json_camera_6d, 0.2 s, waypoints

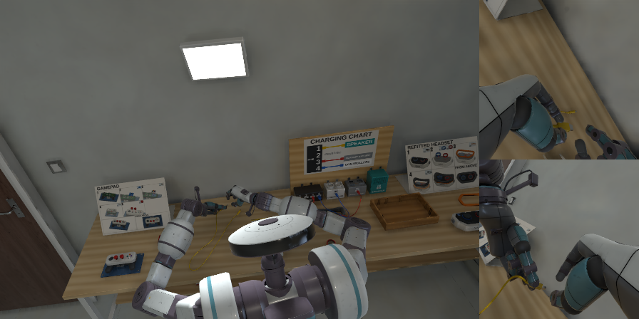R -47 230 1789, -41 45 79, -60 -79 14, 8, tips 21 37 153, 23 79 155, 9 52 91. L -96 272 1787, 88 5 47, 45 -39 -81, 2, tips 20 -43 153, 25 -74 155, 9 -56 79. Base. Camera 2186, -12 -81 -57
{"right": {"position": [-0.047, 0.230, 1.789], "rotation": [-0.690, 0.415, -0.593, -0.597, -0.790, 0.142], "gripper": 0.008, "thumb": [0.021, 0.037, 0.153], "index": [0.023, 0.079, 0.155], "middle": [0.009, 0.052, 0.091]}, "left": {"position": [-0.096, 0.272, 1.787], "rotation": [-0.145, -0.921, 0.362, 0.450, -0.387, -0.805], "gripper": 0.002, "thumb": [0.020, -0.043, 0.153], "index": [0.025, -0.074, 0.155], "middle": [0.009, -0.056, 0.079]}, "base": [0.000, 0.000, 0.000]}

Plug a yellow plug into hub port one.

{"right": {"position": [-0.042, 0.225, 1.789], "rotation": [-0.690, 0.410, -0.597, -0.597, -0.788, 0.148], "gripper": 0.008, "thumb": [0.021, 0.037, 0.153], "index": [0.024, 0.079, 0.155], "middle": [0.009, 0.053, 0.092]}, "left": {"position": [-0.097, 0.272, 1.786], "rotation": [-0.145, -0.921, 0.362, 0.450, -0.387, -0.805], "gripper": 0.000, "thumb": [0.025, -0.063, 0.146], "index": [0.028, -0.053, 0.147], "middle": [0.009, -0.055, 0.079]}, "base": [0.000, 0.000, 0.000]}
